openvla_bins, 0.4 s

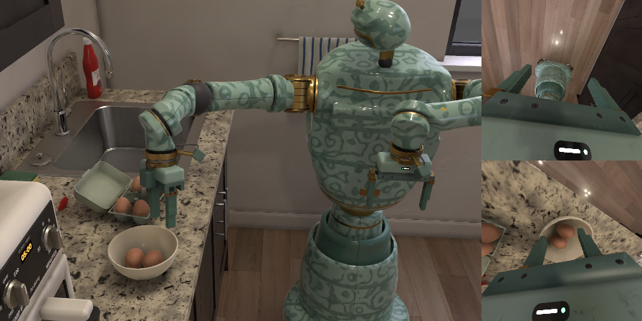R -170 123 1124, -2 96 28, 61 23 -76, 59. L 360 98 1191, 0 87 50, -100 -4 7, 110. Camera 781, 0 -87 -50

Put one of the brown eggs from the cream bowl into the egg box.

118 146 118 123 142 136 137 128 128 128 128 128 128 255
